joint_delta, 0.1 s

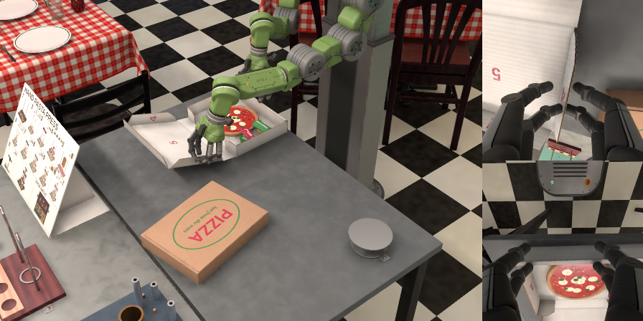R joints -34 -46 64 100 118 144 64, 328 -56 62, 15 1 -99, -2 100 0, 99, tips 18 -57 147, 18 58 147, -18 59 146, -18 -58 146. L joints 1 20 53 26 39 -96 -53, 698 162 74, 33 -17 -93, -11 97 -22, 30, tips 18 23 146, 18 -22 146, -18 -6 140, -18 8 141. Torso joints 677. Base. Camera 1401 1439 1241, -43 -64 -63, -82 58 -3

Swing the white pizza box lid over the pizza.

R507512486484513496502499t500500500i500500500m500501502r500506502 L496403616548520432541501t500500500i500499500m500513493r500487493 T499 B500500500
